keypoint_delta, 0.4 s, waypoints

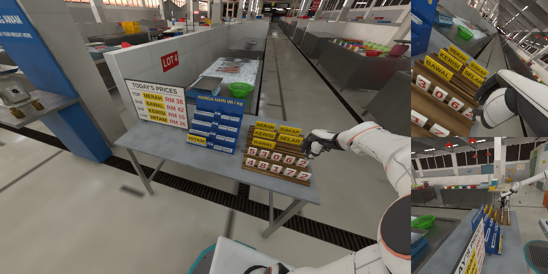R 503 515 453, 3 100 9, 33 -9 94, 21, tips 21 46 177, 34 87 178, 9 88 178, -14 58 93, -30 56 84. Base. Head 20 42. Camera 637, 0 67 75, 100 0 0

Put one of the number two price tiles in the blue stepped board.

R513515497504500500501502492t500501500i500500500m500500500r500500500l500500500 B500500500 E499500
